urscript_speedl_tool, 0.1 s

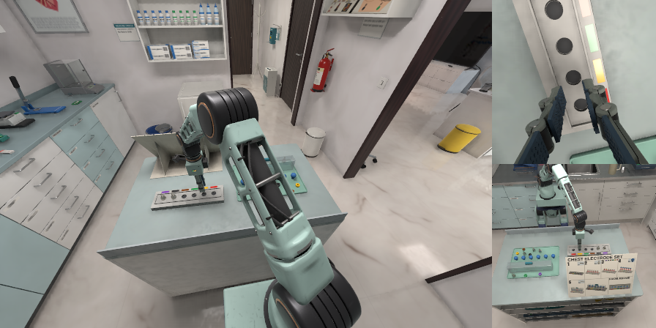R -214 622 515, 1 100 0, -13 0 99, 26. Base. Camera 1572, 0 68 73, 100 0 0

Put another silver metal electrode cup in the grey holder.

speedl(in_tool([-0.234, -0.005, 0.004, 0.00, 0.00, 0.00]), a=5)
rq_move(207)
set_base([0.000, 0.000, 0.00])
